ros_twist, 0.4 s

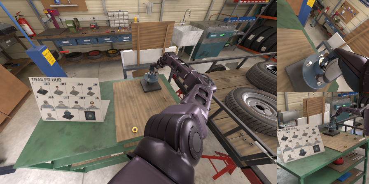R 329 -638 1027, 3 0 -100, 94 -34 2, 18, tips 13 15 104, 13 55 104, 6 37 62, -8 34 55, -18 33 50. Base. Head -57 47. Camera 92 -68 1463, 38 -57 -73, -84 -55 0

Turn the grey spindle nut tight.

twist: {linear: {x: 0.032, y: -0.022, z: -0.003}, angular: {x: 0.00, y: 0.00, z: 0.06}}
gripper: {position: 0.025}
thumb: {thumb_x: 0.000, thumb_y: 0.000, thumb_z: 0.000}
index: {index_x: -0.001, index_y: 0.015, index_z: 0.000}
middle: {middle_x: 0.000, middle_y: 0.000, middle_z: 0.000}
ring: {ring_x: 0.000, ring_y: 0.000, ring_z: 0.000}
little: {little_x: 0.000, little_y: 0.000, little_z: 0.000}
cmd_vel: {linear: {x: 0.000, y: 0.000}, angular: {z: 0.000}}
head: {pan: 0.00, tilt: 0.00}
